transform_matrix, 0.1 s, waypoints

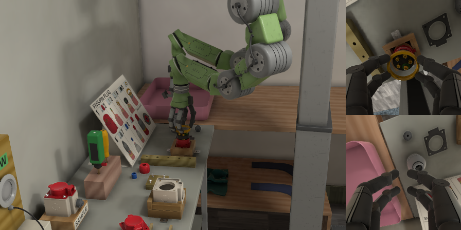R 451 -276 938, 0 0 -100, 17 98 0, 13, tips 19 -15 147, 18 15 146, -18 15 146, -18 -14 147. L 375 -34 893, 0 1 -100, -32 -95 -1, 47, tips 18 31 146, 18 -32 146, -18 -32 146, -18 31 146. Base. Camera -68 1493 1582, 28 -89 -37, -96 -28 -4
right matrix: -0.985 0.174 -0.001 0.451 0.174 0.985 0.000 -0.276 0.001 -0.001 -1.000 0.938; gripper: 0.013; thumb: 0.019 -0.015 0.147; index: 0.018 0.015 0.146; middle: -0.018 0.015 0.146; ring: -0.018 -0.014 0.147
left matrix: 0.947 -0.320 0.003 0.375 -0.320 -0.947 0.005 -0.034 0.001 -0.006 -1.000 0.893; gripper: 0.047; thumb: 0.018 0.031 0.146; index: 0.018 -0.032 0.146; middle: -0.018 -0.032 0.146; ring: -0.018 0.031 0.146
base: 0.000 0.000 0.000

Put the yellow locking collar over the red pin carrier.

right matrix: -0.983 0.183 -0.003 0.452 0.183 0.983 -0.002 -0.276 0.003 -0.002 -1.000 0.938; thumb: 0.019 -0.014 0.147
left matrix: 0.947 -0.320 0.004 0.375 -0.320 -0.947 -0.001 -0.035 0.004 0.000 -1.000 0.887; gripper: 0.032; thumb: 0.018 0.017 0.142; index: 0.018 -0.012 0.141; middle: -0.018 -0.012 0.141; ring: -0.018 0.012 0.141
